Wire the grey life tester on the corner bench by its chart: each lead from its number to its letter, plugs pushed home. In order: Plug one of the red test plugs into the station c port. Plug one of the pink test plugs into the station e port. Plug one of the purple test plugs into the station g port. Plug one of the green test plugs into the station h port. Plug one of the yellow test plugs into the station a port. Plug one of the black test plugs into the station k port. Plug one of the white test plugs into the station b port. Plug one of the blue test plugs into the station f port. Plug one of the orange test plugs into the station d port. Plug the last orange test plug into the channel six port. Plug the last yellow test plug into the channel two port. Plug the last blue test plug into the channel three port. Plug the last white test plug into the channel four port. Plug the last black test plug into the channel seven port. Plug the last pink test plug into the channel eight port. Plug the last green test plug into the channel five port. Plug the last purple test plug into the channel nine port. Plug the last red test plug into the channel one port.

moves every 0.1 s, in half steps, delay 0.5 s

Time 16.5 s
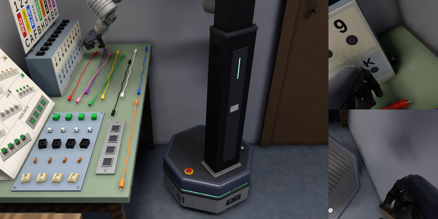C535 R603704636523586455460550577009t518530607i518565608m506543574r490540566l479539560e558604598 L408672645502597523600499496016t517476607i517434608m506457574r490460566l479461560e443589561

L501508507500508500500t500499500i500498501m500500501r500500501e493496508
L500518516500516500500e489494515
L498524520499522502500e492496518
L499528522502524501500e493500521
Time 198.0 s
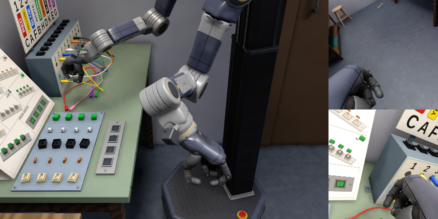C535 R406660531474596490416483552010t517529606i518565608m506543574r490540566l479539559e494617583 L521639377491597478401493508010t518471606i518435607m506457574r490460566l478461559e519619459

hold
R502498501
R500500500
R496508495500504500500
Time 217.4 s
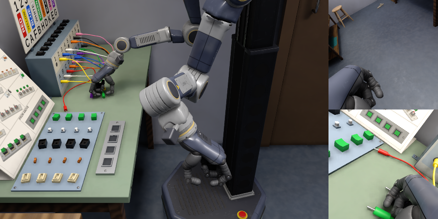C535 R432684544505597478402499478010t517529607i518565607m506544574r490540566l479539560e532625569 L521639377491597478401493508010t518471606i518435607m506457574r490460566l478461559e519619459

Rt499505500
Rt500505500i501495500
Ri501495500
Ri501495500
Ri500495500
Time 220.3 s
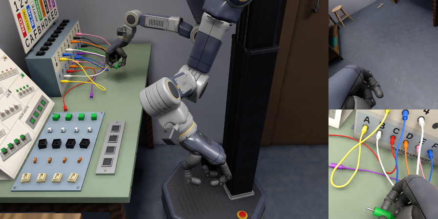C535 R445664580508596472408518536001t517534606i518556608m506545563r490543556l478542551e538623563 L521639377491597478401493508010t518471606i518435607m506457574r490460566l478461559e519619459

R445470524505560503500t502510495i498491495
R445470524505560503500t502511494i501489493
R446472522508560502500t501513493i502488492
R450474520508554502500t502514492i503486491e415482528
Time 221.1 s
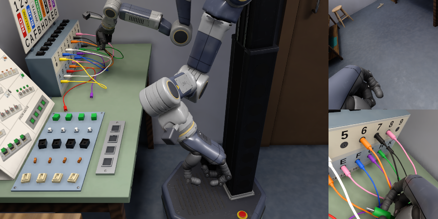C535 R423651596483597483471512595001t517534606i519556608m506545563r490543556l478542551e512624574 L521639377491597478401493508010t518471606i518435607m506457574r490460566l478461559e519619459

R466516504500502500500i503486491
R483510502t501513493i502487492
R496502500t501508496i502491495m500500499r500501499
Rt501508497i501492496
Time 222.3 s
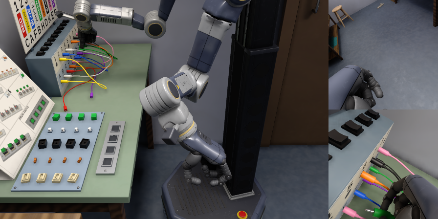C535 R405651600478597494504507600001t516534607i520556609m506545562r490544555l478542551e491617578 L521639377491597478401493508010t518471606i518435607m506457574r490460566l478461559e519619459

R489498503499508497500
R483498502
R481498501
R484498500
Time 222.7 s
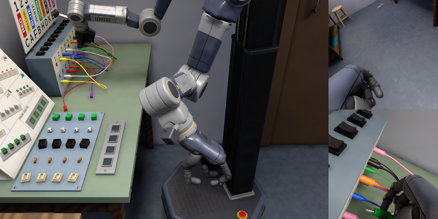C535 R403650601481598497521507598001t516534607i520556609m506545562r490544555l478542551e484613577 L521639377491597478401493508010t518471606i518435607m506457574r490460566l478461559e519619459

R486498501499502502500
R487500502499504502500
R487498502500506500500
R486498501500506500500t500508496m500500501
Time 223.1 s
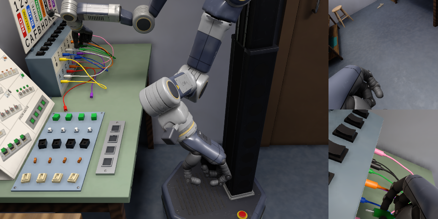C535 R400650601482598498526507596001t516534607i520556609m506545562r490544555l478542551e479610577 L521639377491597478401493508010t518471606i518435607m506457574r490460566l478461559e519619459

R491498500500504500500
Rt502509495i501490494
Rt503511495i501489493
Rt503512494i501488492
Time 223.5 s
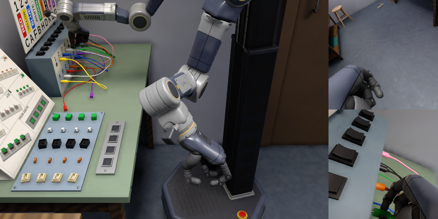C535 R396650601482598498528507596001t516534607i520556609m506545562r490544555l478542551e476607577 L521639377491597478401493508010t518471606i518435607m506457574r490460566l478461559e520619459

Rt504516491i502484489r500499501
R496496500502502501500t505523485i503478483
R493496501500504500500t506526483i504476480
R491498500500506500500i506475480
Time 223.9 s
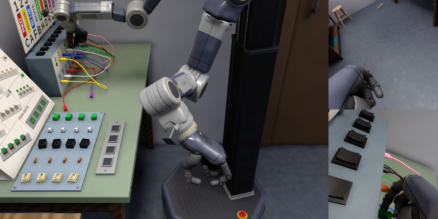C535 R395650601483598498531507595001t514535606i520556608m506545563r490544555l478542551e474605577 L521639377491597478401493508010t518471606i518435607m506457574r490460566l478461559e519619459

R489498499500506500500
R487496499500506500500
R487496499500506500500
R485496498499508502500
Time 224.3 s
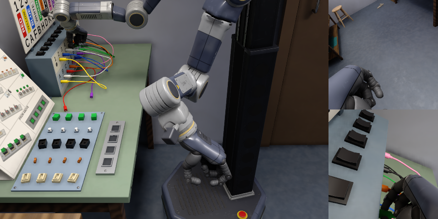C535 R395650601483598499532507595000t513536606i519556608m506545563r490543556l478542551e473605576 L521639377491597478401493508010t518471606i518435607m506457574r490460566l478461559e519619459

R480496498501508503500
R478496499502508501500
R476494498500508500500
R478494499
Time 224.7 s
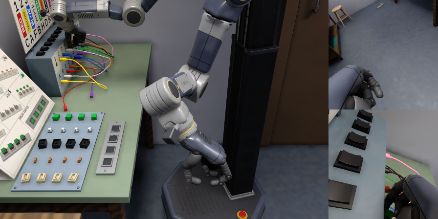C535 R393650601483599499537507593000t511537605i519556608m506545563r490543556l478542551e470602576 L521639377491597478401493508010t518471606i518435607m506457574r490460566l478461559e519619459

hold
hold
R495498501499500502500t511517489i504480486
R505500503500500500500t504506497i501492496
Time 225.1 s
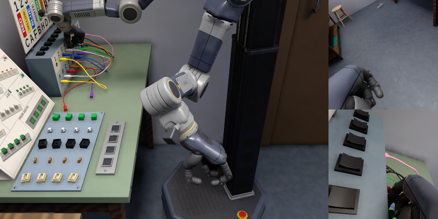C535 R392650602484599501544506590000t507539604i519556608m506545563r490543556l478542551e466597575 L521639377491597478401493508010t518471606i518435607m506457574r490460566l478461559e519619459

R508500502t500499500i500501500
R509500500t500498500i500502500
R512494500t500497500i500503500
R516486500500496500500t500496500i500503500
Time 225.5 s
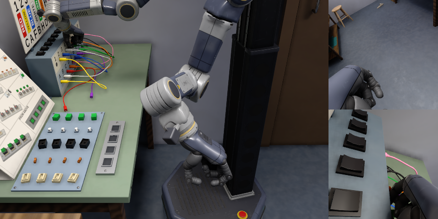C535 R392650602484599501546506589000t506539604i519556608m506545563r490543556l478542551e466597575 L521639377491597478401493508010t518471606i518435607m506457574r490460566l478461559e519619459

R520484489497476505500t505492502i499508499m500499505r500499502l501498504
R525488477494456510500t508494502i499506499m500499506r500498506l500499503
R528490472492446514500t508497501m500500506r500500505l501498505
R525490473492448514500t506500500m500500506r500499503l500500503
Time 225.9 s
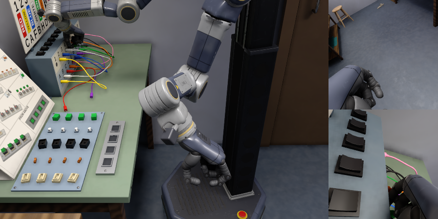C535 R392650601484599501545506589000t506537604i519558609m506545563r490543556l478542551e467598575 L521639377492597478401493508010t518471606i518435607m506457574r490460566l478461559e519619459

R517498482495466509500i500499500m500499505r500500502l500500503
R507508495r500500502l500500502
R497508501t501500500m500500502r500500502
R490504501r500500502l501500501
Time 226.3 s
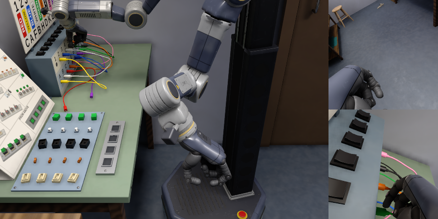C535 R397648598480598494524511596010t512529606i518565608m506544568r490541560l478540554e480611577 L521639377491597478401493508010t518471606i518435607m506457574r490460566l478461559e520619459

R486498501r500500502l501500501
R487494502r500500502
R483492502r500499501l500499501
R476496502r500499501
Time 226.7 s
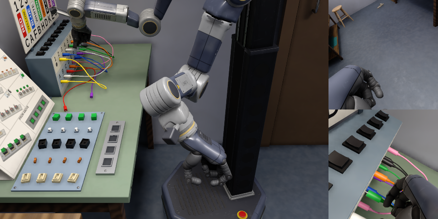C535 R399648595477596487504515599009t516529606i518565608m506543573r490541563l478540558e486614577 L521639377491597478401493508010t518471606i518435607m506457574r490460566l478461559e519619459

R469496501
R465496501
R464496503i500501501
R473500503501496503500e491492508
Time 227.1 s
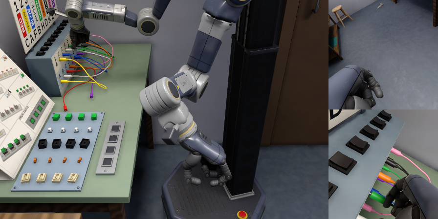C535 R398648595477597487504515599009t517529606i518564607m506544574r490541565l479540559e485613577 L521639377491597478401493508010t518471606i518435607m506457574r490460566l478461559e519619459

Ri500502502
hold
R477500503i499502503
R492500502499496502500
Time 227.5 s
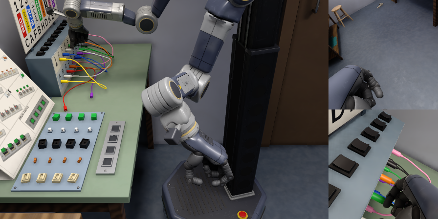C535 R396647595478597487506514599009t517529606i518564606m506544574r490540566l478539559e482611577 L522639377491597478401492508010t518471606i518435607m506457574r490460566l478461559e519619459

R508498502500500500500
R517490503
R527476501498496499500
R538464501500492500500i500500499
